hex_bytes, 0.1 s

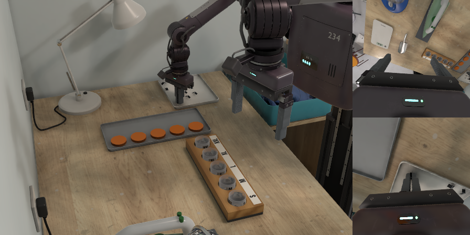R 1 957 1639, 0 100 0, -73 0 69, 4. L 154 505 788, 0 100 0, -59 0 81, 110. Base. Camera 1774, -1 53 84, 100 1 0

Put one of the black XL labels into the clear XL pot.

8067F0773800800800FFF800800800800800800000800800800
